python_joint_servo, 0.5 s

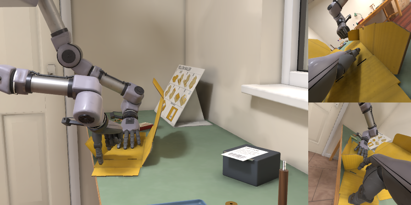R joints -16 0 99 48 -69 -82, 306 -125 840, 7 19 -98, 36 91 20, 50, tips 15 2 125, 24 91 126, 5 44 75, -11 40 66, -27 38 60. L joints 15 2 48 54 -78 -117, 368 133 764, -1 -24 -97, 11 97 -23, 29, tips 56 -104 74, 30 -143 97, 5 -154 101, -20 -143 98, -44 -121 87. Torso joints 724. Base. Camera 367 -1242 1180, 8 98 -16, 100 -9 -1
right.servo_j([-0.286, -0.009, 1.721, 0.841, -1.202, -1.425])
right.gripper.move(0.050)
right.move_thumb(0.015, 0.002, 0.125)
right.move_index(0.024, 0.091, 0.126)
right.move_middle(0.005, 0.044, 0.075)
right.move_ring(-0.011, 0.040, 0.066)
right.move_little(-0.027, 0.038, 0.060)
left.servo_j([0.257, 0.031, 0.839, 0.937, -1.356, -2.037])
left.gripper.move(0.029)
left.move_thumb(0.056, -0.104, 0.074)
left.move_index(0.030, -0.143, 0.097)
left.move_middle(0.005, -0.154, 0.101)
left.move_ring(-0.020, -0.143, 0.098)
left.move_little(-0.044, -0.121, 0.087)
torso.move(0.724)
base.move(0.000, 0.000, 0.000)

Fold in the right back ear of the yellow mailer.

right.servo_j([-0.269, 0.036, 1.716, 0.831, -1.222, -1.401])
right.gripper.move(0.051)
right.move_index(0.025, 0.091, 0.126)
right.move_little(-0.027, 0.037, 0.060)
left.servo_j([0.241, 0.014, 0.850, 0.830, -1.303, -1.983])
left.gripper.move(0.015)
left.move_index(0.028, -0.129, 0.109)
left.move_middle(0.005, -0.128, 0.122)
left.move_ring(-0.019, -0.133, 0.109)
left.move_little(-0.044, -0.123, 0.083)
torso.move(0.723)
